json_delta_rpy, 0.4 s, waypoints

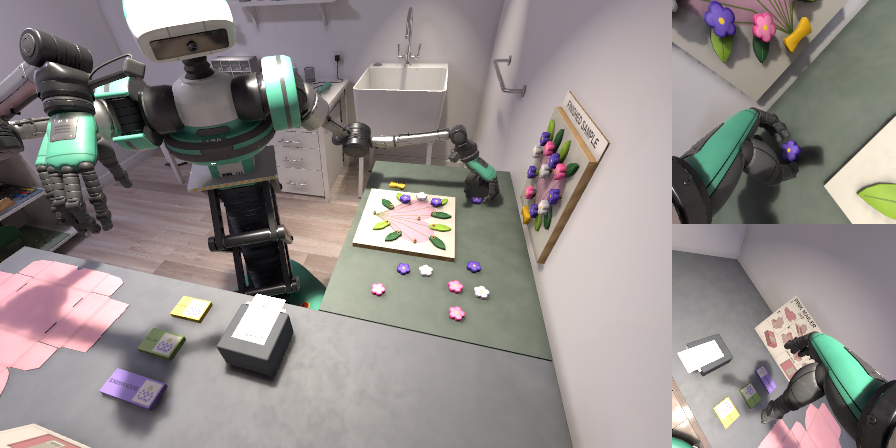R 487 -97 390, 0 0 -100, 100 0 0, 96, tips 15 -12 123, 21 106 124, 4 106 125, -13 107 122, -28 104 102. L 201 791 21, 1 -2 -100, -67 -74 1, 40, tips 15 -19 124, 24 -74 125, 7 -75 125, -10 -40 66, -21 -39 59. Base. Camera 961 198 667, -75 10 -65, 19 98 -7

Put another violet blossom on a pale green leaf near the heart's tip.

{"right": {"position": {"x": 0.2, "y": -0.1, "z": -0.1}}, "left": {"position": {"x": 1.0, "y": 0.2, "z": -6.0}, "grip": 0.27, "thumb": {"thumb_x": 0.1, "thumb_y": -7.8, "thumb_z": 0.0}, "index": {"index_x": 0.0, "index_y": 7.3, "index_z": 0.0}, "middle": {"middle_x": 0.0, "middle_y": 9.0, "middle_z": 0.0}, "ring": {"ring_x": -0.1, "ring_y": -0.1, "ring_z": -0.5}, "little": {"little_x": -0.1, "little_y": 0.1, "little_z": 0.5}}}
